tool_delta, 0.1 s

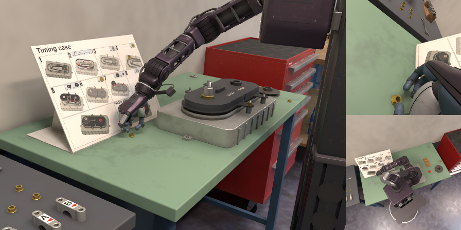R -95 440 1076, 0 100 0, -74 0 -67, 13, tips 14 21 91, 14 57 91, 5 37 62, -8 33 55, -18 32 50. Base. Camera 455, 2 33 94, 100 -7 0

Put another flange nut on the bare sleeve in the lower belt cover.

R500499513500500501499t499500500i499500500m500500500r500500499l500500500 B500500500
